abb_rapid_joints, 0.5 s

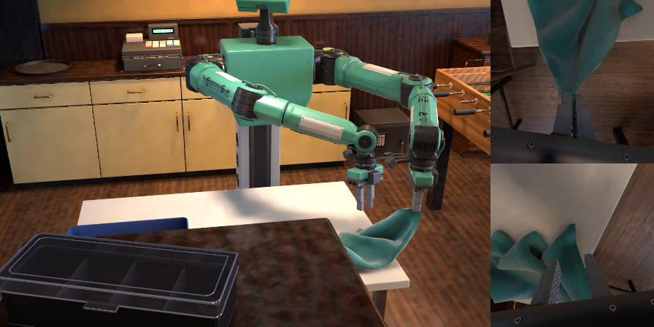R joints 93 -15 -107 51 -85 73 39, 662 197 103, 16 1 -99, -46 89 -7, 31. L joints 91 30 -94 53 92 -87 -81, 783 303 153, 1 0 -100, -97 24 -1, 3. Torso joints 635. Base. Camera 2127 -396 954, -90 14 -42, 16 99 -1
T_ROB_R: MoveAbsJ [92.6,-15.2,-107.2,51.3,-85.3,73.3,39.2], vmax, fine, tool0;
T_ROB_R: g_MoveTo 31.4;
T_ROB_L: MoveAbsJ [90.9,29.6,-93.8,53.0,92.4,-86.9,-80.8], vmax, fine, tool0;
T_ROB_L: g_MoveTo 2.8;
Set_torso [634.7];
Set_base [0.0,0.0,0.0];

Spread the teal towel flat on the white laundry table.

T_ROB_R: MoveAbsJ [87.5,-16.6,-107.0,45.0,-83.3,73.7,37.4], vmax, fine, tool0;
T_ROB_R: g_MoveTo 30.2;
T_ROB_L: MoveAbsJ [90.9,29.6,-93.8,53.1,92.4,-86.9,-80.7], vmax, fine, tool0;
T_ROB_L: g_MoveTo 4.8;
